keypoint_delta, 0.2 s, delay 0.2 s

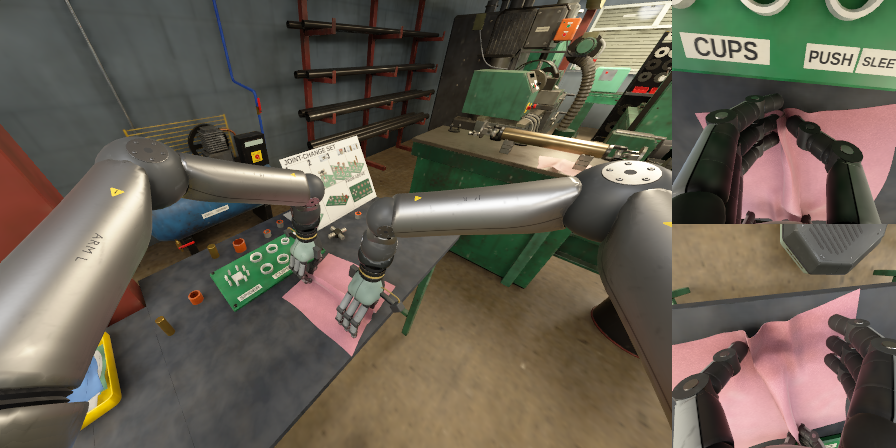R 66 548 325, -10 99 -10, -71 -14 -70, 82, tips 0 -48 145, 23 52 147, 0 52 147, -23 52 147. L -89 554 468, -5 100 -5, 71 6 70, 4, tips 0 11 144, 23 -10 147, 0 -10 147, -23 -11 146. Base. Head 6 37. Camera 560, 0 61 79, 100 0 0

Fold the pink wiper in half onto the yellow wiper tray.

R499500499502502503496500497t500499500i500496500m500496500r500496500 L500501500502500504496500497t500502500i500500499m500500500r500500499 B500500500
